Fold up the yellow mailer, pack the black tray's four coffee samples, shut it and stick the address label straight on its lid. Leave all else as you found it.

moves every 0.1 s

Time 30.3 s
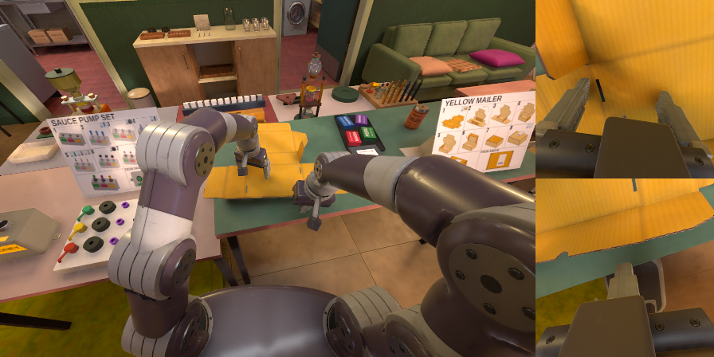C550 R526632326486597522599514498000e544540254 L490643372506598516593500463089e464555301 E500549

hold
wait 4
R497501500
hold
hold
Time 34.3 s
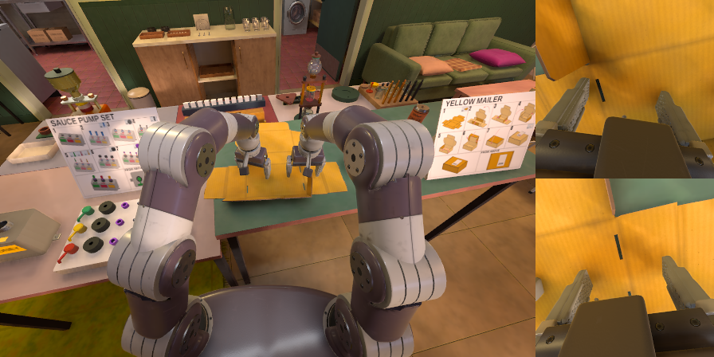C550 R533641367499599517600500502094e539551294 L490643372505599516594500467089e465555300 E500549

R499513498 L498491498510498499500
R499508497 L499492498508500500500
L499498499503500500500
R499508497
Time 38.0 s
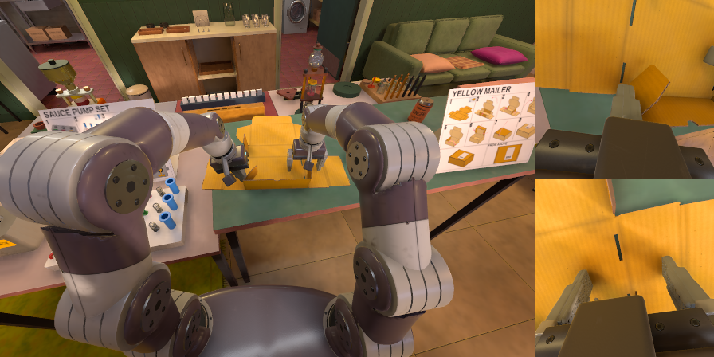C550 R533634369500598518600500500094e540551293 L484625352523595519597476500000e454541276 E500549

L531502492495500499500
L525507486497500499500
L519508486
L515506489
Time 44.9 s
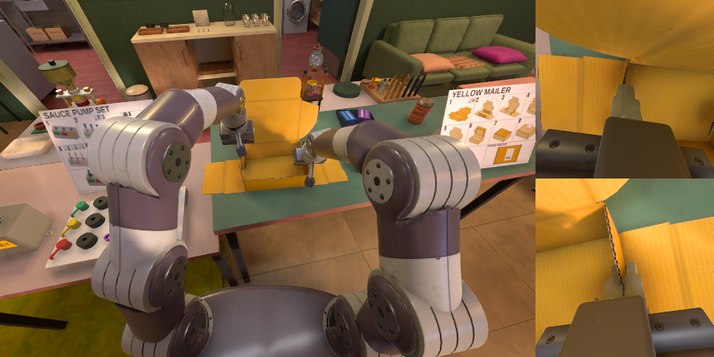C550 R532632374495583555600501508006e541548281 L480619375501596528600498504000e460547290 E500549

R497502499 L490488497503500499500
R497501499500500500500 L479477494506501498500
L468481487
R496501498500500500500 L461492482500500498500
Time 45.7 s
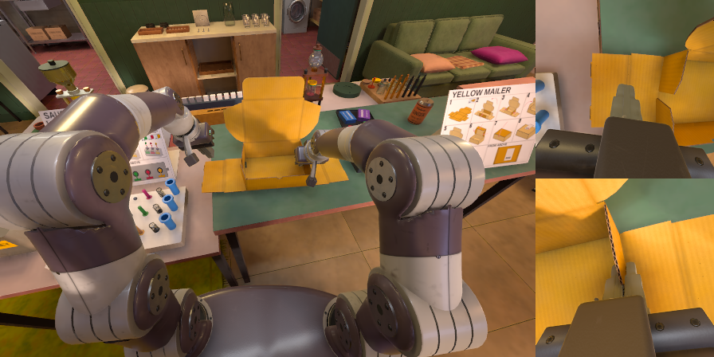C550 R532632374489583555599508508006e542548281 L454613366518591538598481499000e448541274 E500549

R499501499499501506500 L461513487507504487500
R499501500499500507500 L467521490505504488500
R499501500499500507500 L479530494503504490500
R499501500499500506500 L491536498501504492500
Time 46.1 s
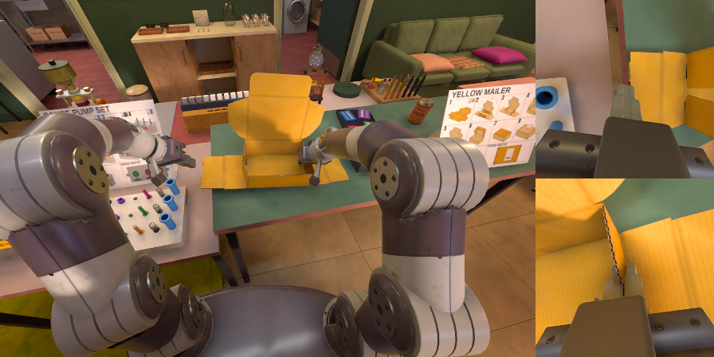C550 R533632375481582554598517507006e544549282 L441622362537582543593463492000e441543277 E500549

L499535499500503494500
R498501499500500501500 L505530500500502496500
L519518504500502497500
L531505507500501498500
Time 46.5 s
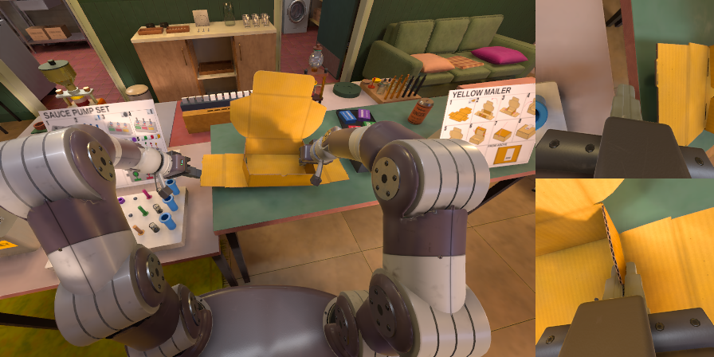C550 R533632375479582553598520507006e544549282 L445634363545579541589456488000e438547284 E500549

R497501498501500495500 L523492505501501498500
R496501498501500490500 L510483501
R494501498501500487500 L505482501
R495502498501500487500 L509484502500500499500
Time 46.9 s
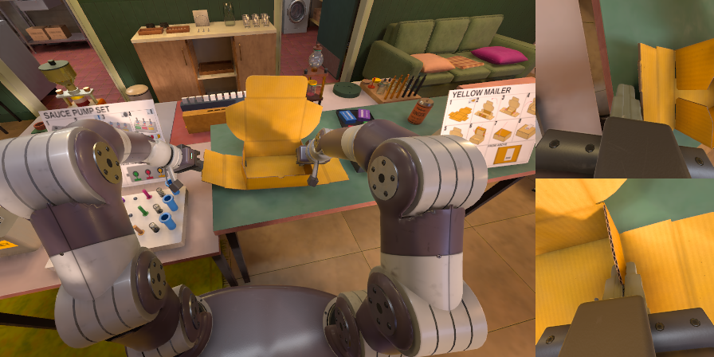C550 R532632374489583555599508508006e542548281 L452628365546578542588455487000e441545282 E500549

R496503499 L515480503
R497505499500500497500 L520474504
R498505498 L527474506
L532478508
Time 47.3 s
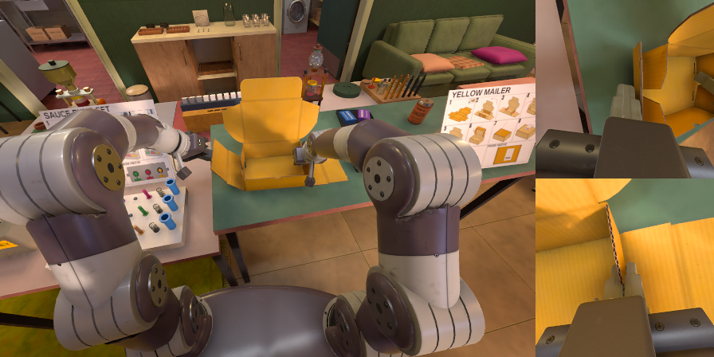C550 R532632375494583556600502508006e541548282 L461617367546578542588454488000e445543279 E500549

L536486508500501499500
L537493508500501498500
L523498505
L506501500
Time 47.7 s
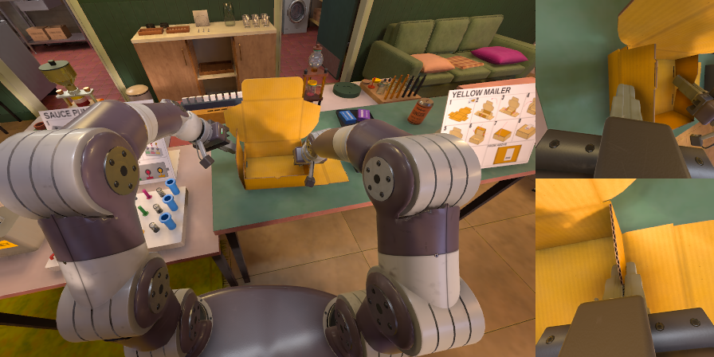C550 R532632375495583556600501508006e541548282 L476613371547578541588454487000e449543279 E500549

hold
L498502499500501499500
hold
hold
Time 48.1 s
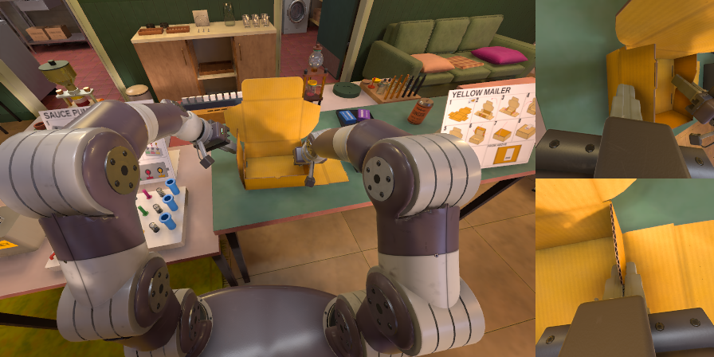C550 R532632375495583556600501508006e541548282 L476613371548577541587453486000e449543279 E500549

R496505498499500500500 L503503504500500502540
L507506508500500505540
L505510500500499507540
L502513489500498506522
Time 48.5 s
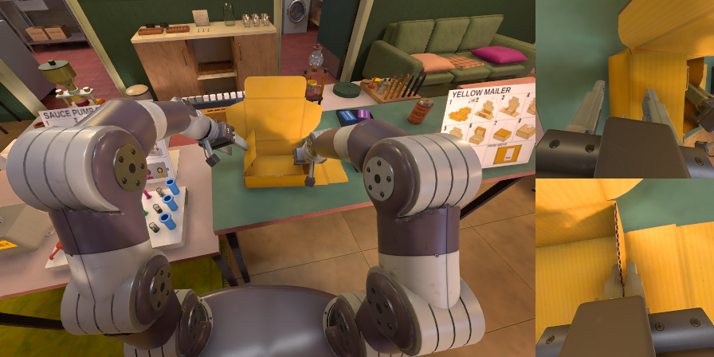C550 R532632375494583555600502509006e541548281 L478615372542581541590459487053e450543281 E500549

L505516490500501497500
L510518497500505489500
L514516500500505491500
L517513501500502497500
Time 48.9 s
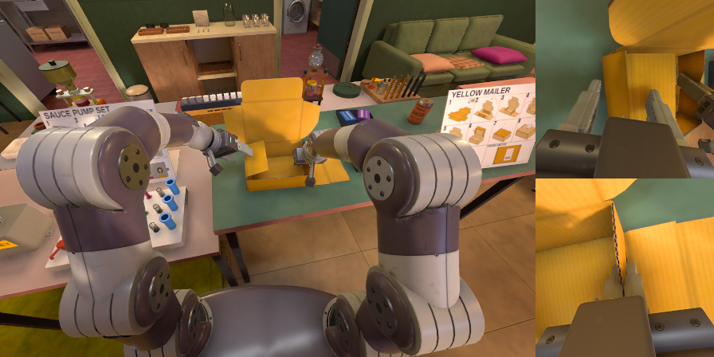C550 R532632375493583555600502509007e541548282 L482620371551576540586452484061e450545283 E500549

L516510500500500502500
L513510499499499503500
L510510499
L505510499499500502500
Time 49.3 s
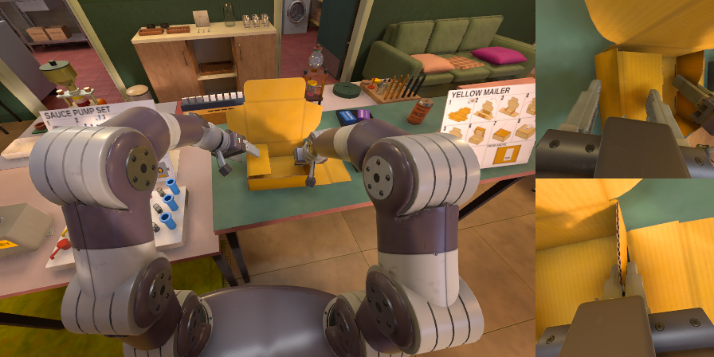C550 R533633375495584555600501508007e541548283 L486621372549577541587453485061e452545284 E500549

hold
hold
L498514499499497507468
L494519499498493513500
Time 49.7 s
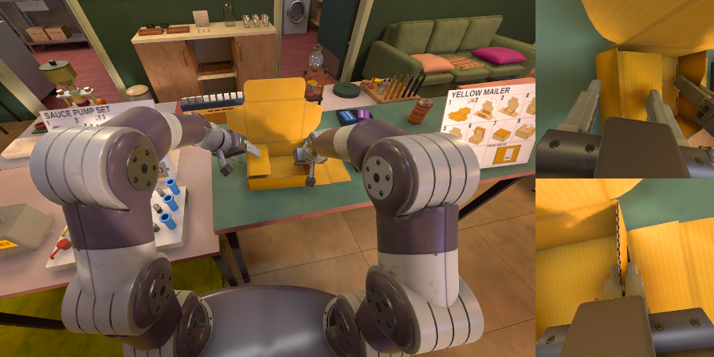C550 R532633375495584555600501508007e541548283 L486621372546579541589456486051e452544283 E500549

L491524499499491518500
L490531500500490521500
L491537501499490522500
R496504503499500500500 L498504503499500499500 B500500500
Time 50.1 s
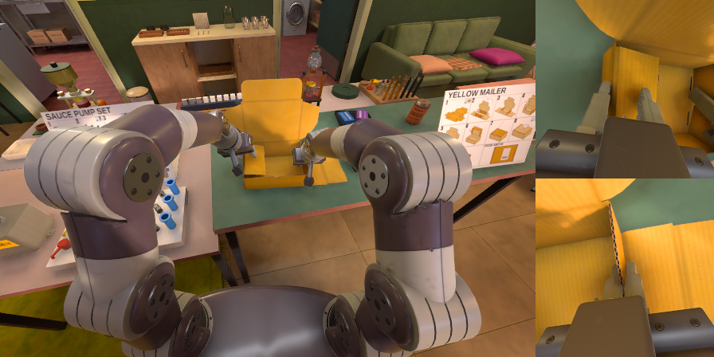C549 R532633377496584555600500507006e540549286 L485620374521584550597477497037e456543282 E500549

L498505503499503495500
R496504500500500500500
L498506495500500503504
L498506496499500502500
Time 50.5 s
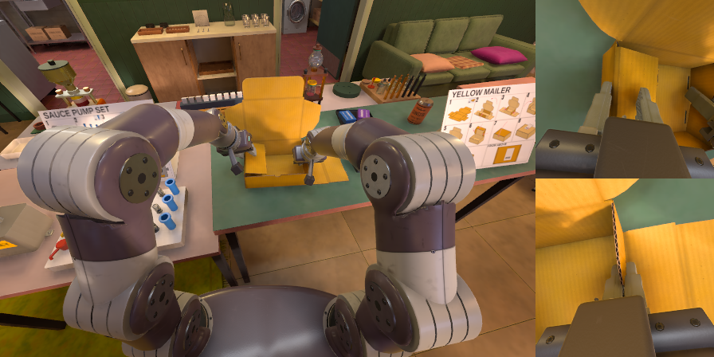C550 R532632376496584554600500507006e541548283 L485619373527582550596472495038e455542279 E500549

hold
hold
L497505498
L495503497
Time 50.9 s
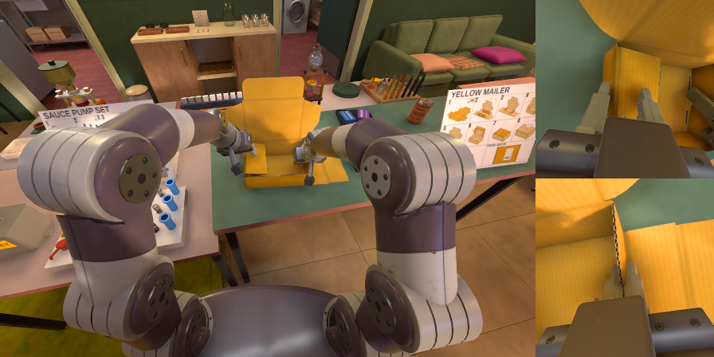C550 R532632375496584555600500507006e541548283 L485619373526583549596472495038e455542279 E500549

L493502497
L491502498
L492502498
hold
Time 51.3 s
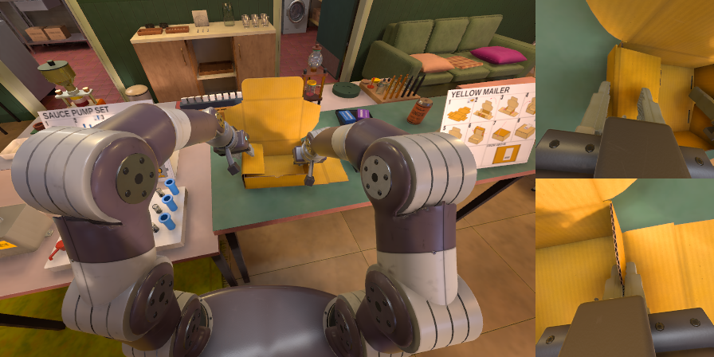C550 R532632375496584555600500507006e540548283 L483619372526583549596473495038e454542278 E500549

L497502499
hold
hold
L498502499500500500491
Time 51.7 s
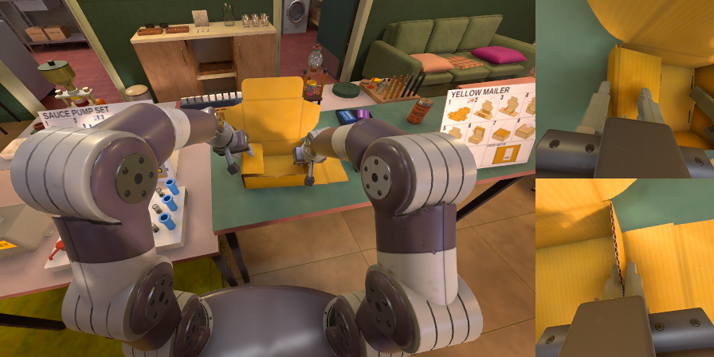C550 R532632375496583555600500507006e540548283 L483619372526583549596473495038e454542278 E500549

L500503499498504496500
L503504499495509491500
L502505499496508492500
L500507499
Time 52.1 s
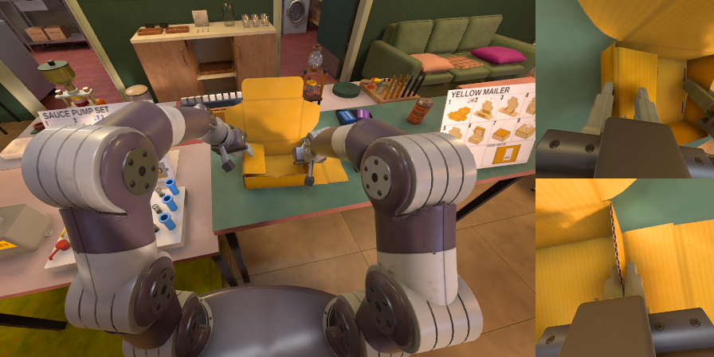C550 R532632375496583555600500507006e541548283 L484619372537583542593464489031e453543282 E500549

L499509499
L499510498
L498512498
L498512499
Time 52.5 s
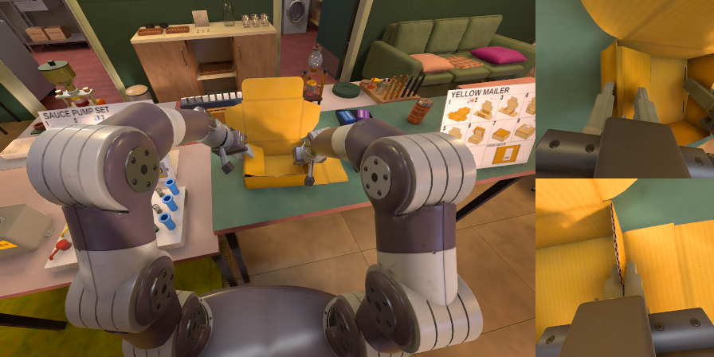C550 R532633376496583555600500507006e541548283 L484621373538582542592464488029e453544283 E500549

L499512499499500501500
L499513499
L498514498
L498513498
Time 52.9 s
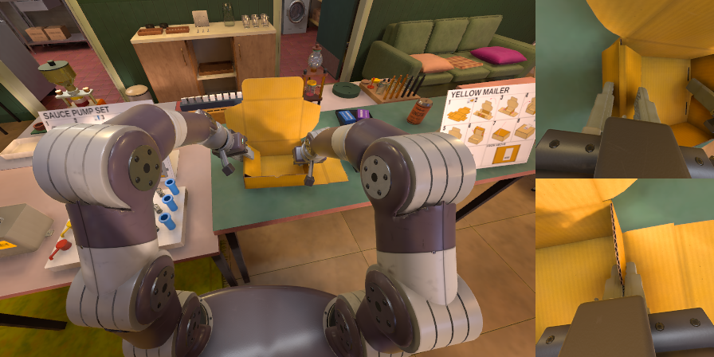C550 R532632376496583555600500507006e541548283 L484623373538582542592464488030e453544284 E500549

L498512498
hold
hold
hold
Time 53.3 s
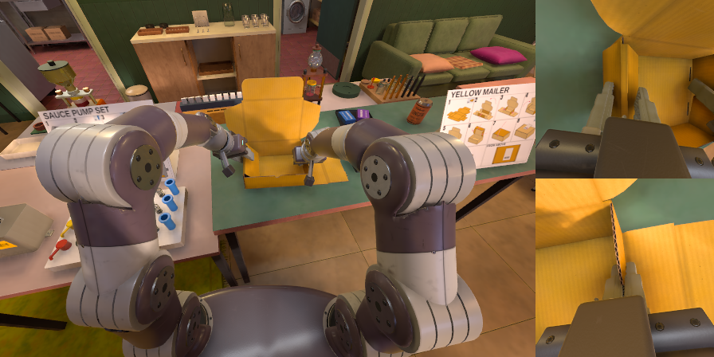C550 R532632376496583555600500507006e540548283 L484624373538582542592463488030e453544284 E500549

L498508498
hold
hold
hold
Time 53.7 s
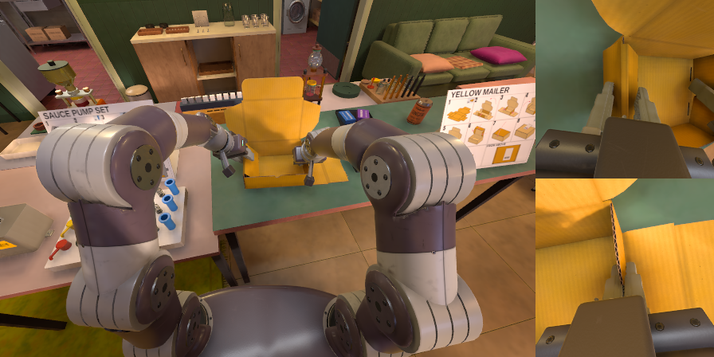C550 R532632376496583555600500507006e540548283 L484624373538582542592464488030e453544284 E500549

hold
hold
L498511500500496509500
L497515501501492517500
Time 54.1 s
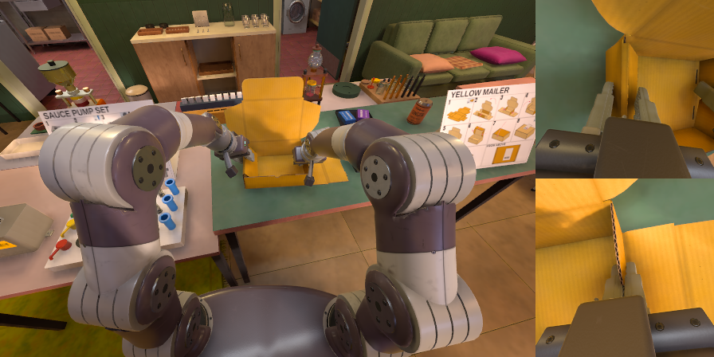C550 R532633376496583555600500507006e541548283 L484626373529585544596472492030e454544284 E500549

L498517502502491519500
L498517501502491518500
L497518500501492516500
L496518500499493513500
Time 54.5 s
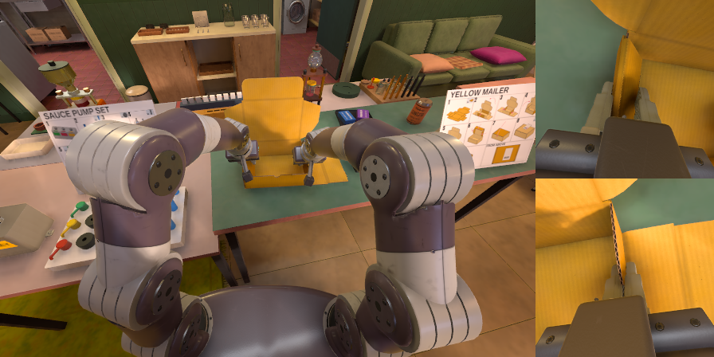C550 R532633376496583555600500507006e540548284 L484629374503587550600495503031e460545285 E500549

L496516500498496508500
L497515500
hold
L497513500499499501500
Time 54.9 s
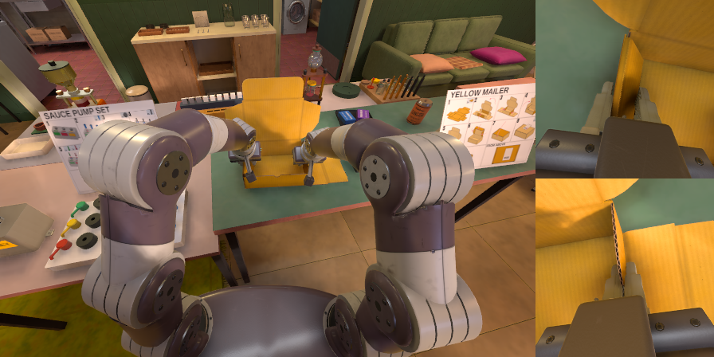C550 R532633376496583555600500507006e540548284 L484630374498587549600499505031e462545286 E500549

hold
hold
hold
hold
